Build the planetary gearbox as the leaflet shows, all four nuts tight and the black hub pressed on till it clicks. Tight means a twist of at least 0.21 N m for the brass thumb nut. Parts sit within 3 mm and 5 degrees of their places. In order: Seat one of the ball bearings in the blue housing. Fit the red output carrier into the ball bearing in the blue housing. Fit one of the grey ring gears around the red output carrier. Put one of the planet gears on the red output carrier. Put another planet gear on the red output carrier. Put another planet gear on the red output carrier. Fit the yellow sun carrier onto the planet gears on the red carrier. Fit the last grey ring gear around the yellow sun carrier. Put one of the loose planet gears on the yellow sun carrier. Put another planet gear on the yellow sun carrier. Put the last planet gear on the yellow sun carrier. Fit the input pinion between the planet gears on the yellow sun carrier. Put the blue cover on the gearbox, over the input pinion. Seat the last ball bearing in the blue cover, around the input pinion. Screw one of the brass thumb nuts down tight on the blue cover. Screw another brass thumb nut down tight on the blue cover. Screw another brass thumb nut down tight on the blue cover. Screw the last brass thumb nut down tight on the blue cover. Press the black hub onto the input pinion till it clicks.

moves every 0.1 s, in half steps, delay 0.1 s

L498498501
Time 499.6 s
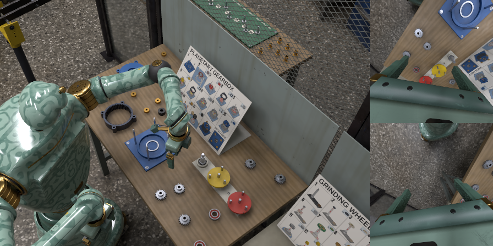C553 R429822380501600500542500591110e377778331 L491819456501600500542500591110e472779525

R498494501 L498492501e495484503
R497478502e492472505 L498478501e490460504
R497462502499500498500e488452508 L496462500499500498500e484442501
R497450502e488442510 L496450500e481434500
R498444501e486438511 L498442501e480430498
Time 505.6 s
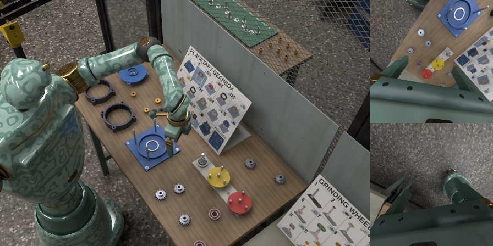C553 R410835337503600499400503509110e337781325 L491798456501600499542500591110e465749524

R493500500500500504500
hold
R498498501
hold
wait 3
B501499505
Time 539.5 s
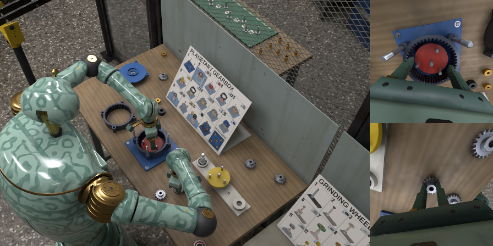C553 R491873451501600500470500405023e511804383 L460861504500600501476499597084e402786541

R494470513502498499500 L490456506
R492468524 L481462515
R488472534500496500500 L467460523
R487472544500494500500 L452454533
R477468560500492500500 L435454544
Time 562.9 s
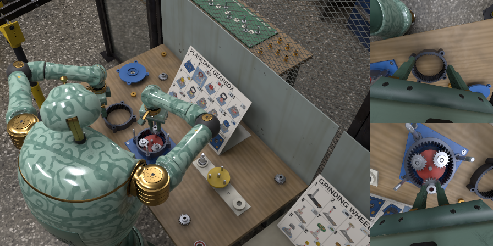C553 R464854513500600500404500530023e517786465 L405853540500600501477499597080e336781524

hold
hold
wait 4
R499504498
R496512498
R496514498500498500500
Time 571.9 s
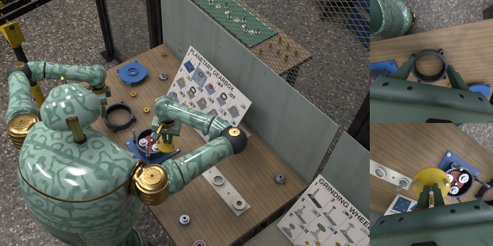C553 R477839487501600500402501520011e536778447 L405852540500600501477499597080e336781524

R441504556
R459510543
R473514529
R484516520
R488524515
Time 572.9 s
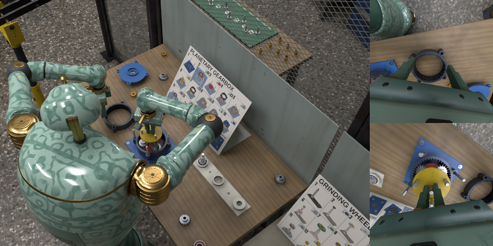C553 R460849504500600500402500520011e519784464 L405853540500600501477499597080e336781524

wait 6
R501494497
hold
hold
R499496498
R499498498
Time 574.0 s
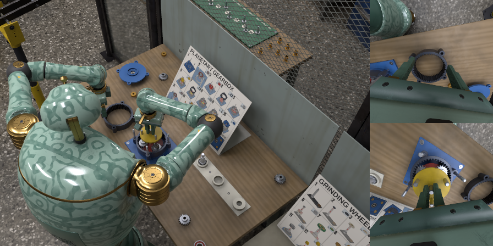C553 R460849504500600500402500520011e519785463 L405853540500600501477499597080e336781524

R499504498502498499500
R498512497502496499500
R500514496
R501514497
R500514500
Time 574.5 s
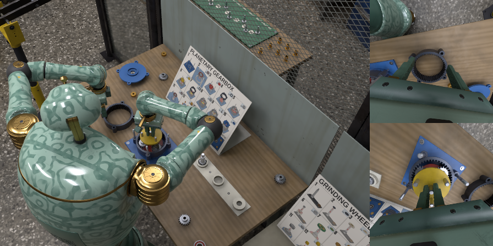C553 R460853504501600501402501519011e519787463 L405853540500600501477499597080e336781524

R499516498
R501516497
R501514497
R501514497
R501512497
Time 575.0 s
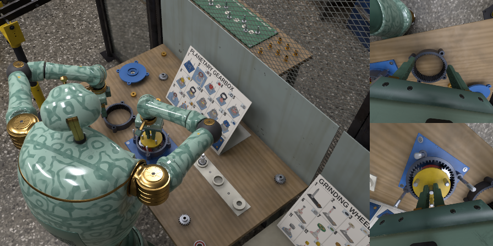C553 R460858504500600501402500519011e518790463 L405853540500600501477499597080e336781524

hold
hold
R501502497500498500514
R501502497500498500512
R499498498 L502500499
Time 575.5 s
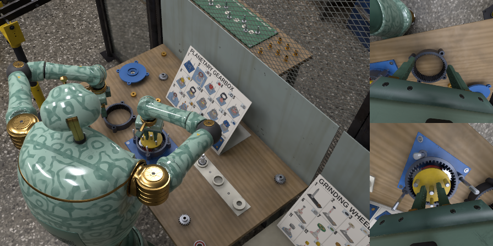C553 R460860504500600501402500518025e518792463 L405853540500600501477499597080e336781524

R500488500 L508504502
R500476500 L518510505
R502460499 L531520508
R503450498500500500515 L541530512
R510452496 L541532512
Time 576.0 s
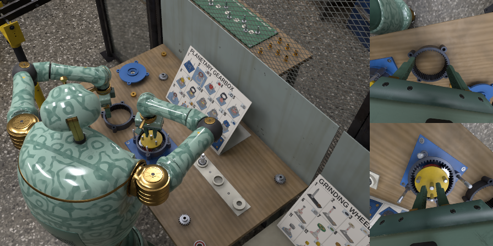C553 R460853504501600501402500518023e519788463 L410856542500600501477499597080e340782526

R520458494 L537530510502498499500
R531462490500502500500 L529522508
R544468486e534486471 L517512504
R566478481497504499500 L507504500
R587488473497504499500
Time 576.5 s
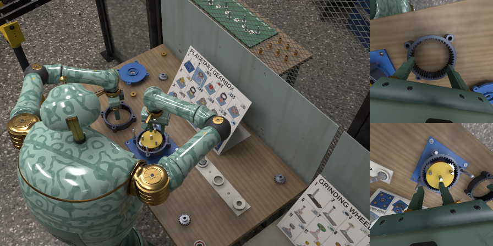C553 R469843501500600502402500519038e525781459 L418863544500600501476499597080e350787527

R599496470500504500500
R604502469
R602510471499504498500 L500498500
R600516472499504498500
R599518470500504500500
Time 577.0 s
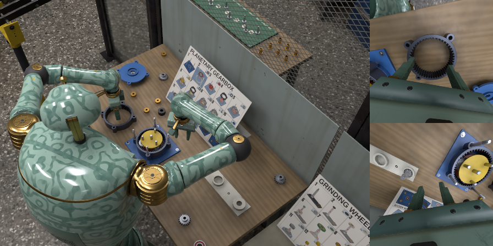C553 R497843494500600501403500523038e541781439 L418863544500600501476499597080e350787527

R601520469500504500500
R601522469
R602520471499504498500
R600520472
R600520472500504500500
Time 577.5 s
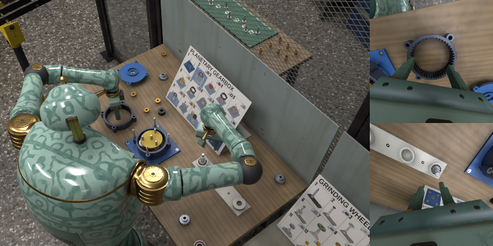C553 R525849485500600501403500526038e548783419 L418863544500600501476499597080e350787527

R599522470500504500500
R599520470501504497500
R599520470501504497500
R602520471500504500500
R600520472500504500500
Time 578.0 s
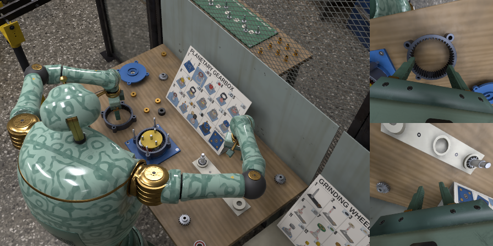C553 R553855477500600501404500529038e550785407 L418863544500600501476499597080e350787527

R598520471501504497500
R600520472501504497500
R599520473502504499500
R594520473502504499500
R590518474
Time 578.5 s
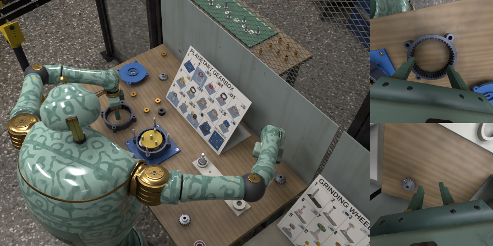C553 R581861469500600501406499533038e550787405 L418863544500600501476499597080e350787527

R574514479499502498500
R557510485501504497500
R538508492
R521504496
R509502499
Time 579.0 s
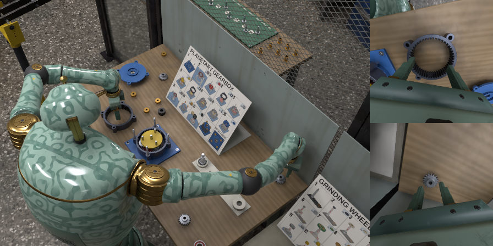C553 R598865464500600501406500535038e548791413 L418863544500600501476499597080e350787527

hold
hold
R500498500
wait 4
R498500501
L497500499
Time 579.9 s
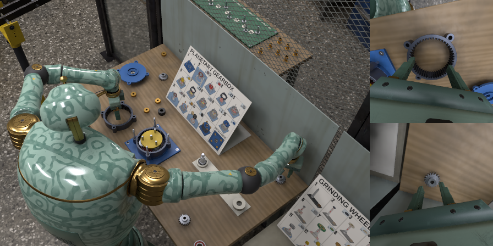C553 R599865464501600501406500535038e548792415 L418863544500600501476499597080e350787527

hold
R500498500
hold
hold
L501508502
L501518502
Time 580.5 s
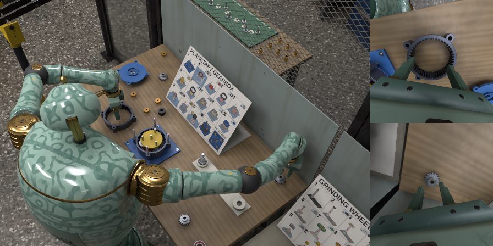C553 R598865465501600501406500535038e548792415 L418863544500600501476499597080e350787527

L501528502499500498500
L501534502
L500528500
L500514500500500500524
L500506500
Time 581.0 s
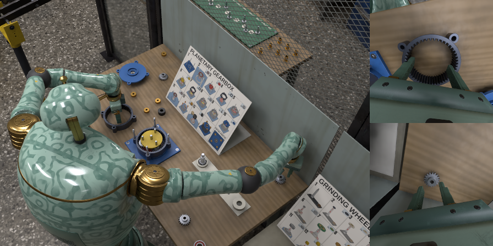C553 R598865465501600501406500535038e548792415 L418870545501600501476500597080e352791526

L499504498
hold
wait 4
L500494500
L501482497
L507462493
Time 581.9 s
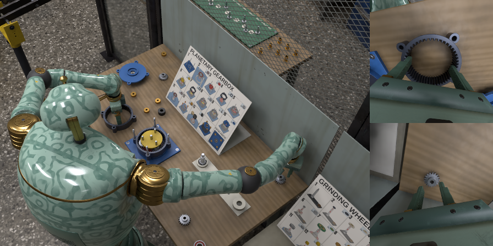C553 R598865465501600501406500535038e548792415 L418871545501600500476500597094e352792526

L516444488
L521438482
L527438476
L535428469
L544414460
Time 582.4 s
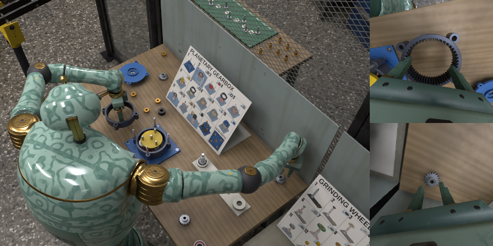C553 R598865465501600501406500535038e548792415 L423858540500600500476500597094e353786528

L548408455
L550412452
L555424448
L562438441
L569460433
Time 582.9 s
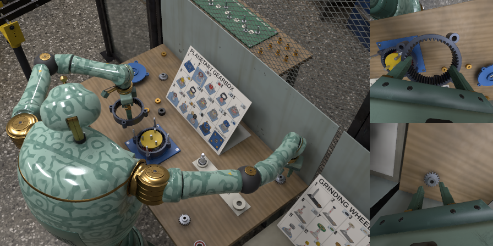C553 R598865465501600501406500535038e548792415 L436839527500600500476500597094e363773529

L573478428
L569488433
L562490437
L549490447
L538488459
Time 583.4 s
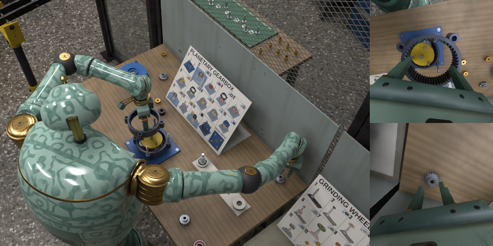C553 R599865465501600501406500535038e548792415 L455836509500600500476500597094e383769526

L526488474
L515490483
hold
hold
L499490498
hold
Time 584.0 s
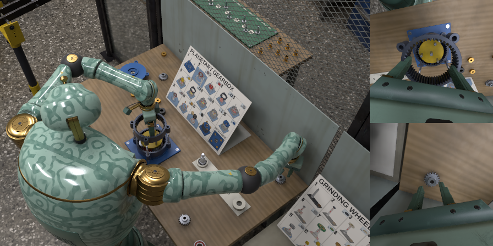C553 R599865465501600501406500535038e548792415 L460836504501600500476500597094e391769523

hold
hold
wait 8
R498506497 L497500499
R495516496498500501500 L497508499
R494526494 L497512499
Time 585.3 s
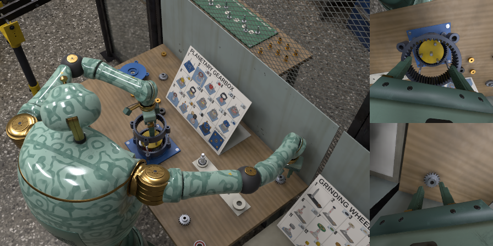C553 R598866464501600501406500535038e548792415 L460838504501600500476500597094e391769523

R494530494 L499512498
R495524496 L498508497
R499516498500500500474 L498504497
L499502498
L499500498
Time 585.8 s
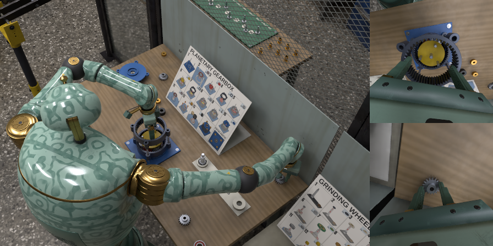C553 R598873464500600500406500535024e546796417 L460842504501600500476500597094e391773523

hold
hold
L499490498
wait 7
L499500498
L499512498
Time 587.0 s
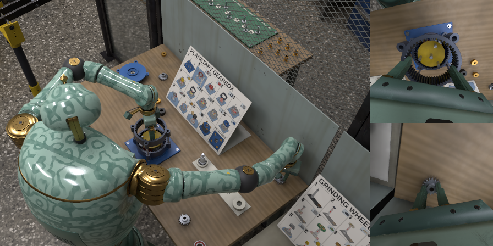C553 R598873464500600500406500535023e546796418 L460843504501600500476500597094e391773523

L499528498
R498498497 L498536497
L498536497
L499530498
L499518498
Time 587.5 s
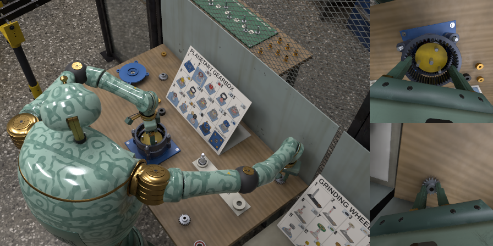C553 R598873464500600500406500535023e546796417 L460853504501600500476500597094e392780523

L497506499
hold
hold
hold
hold
L497502499500500500490
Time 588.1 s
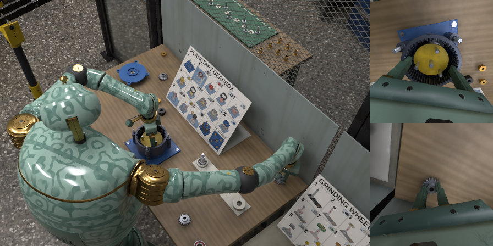C553 R598873464500600500406500535023e546796417 L460856504501600500476500597094e392782523

hold
hold
R500490500 L499492498
R498480501 L499480498
R489472502500498500500 L497468499
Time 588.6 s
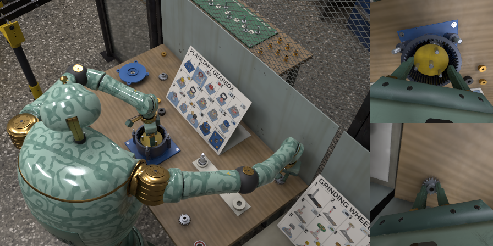C553 R598873464500600500406500535023e546795417 L460856504501600500476500597084e392782523

R480470506500496500500 L495464503500500500470
R469474510500494500500 L488468510
R461478513500494500500e508480476 L478474521
R447478517500492500500e508478476 L464478530
R428476525501488502500 L457476537
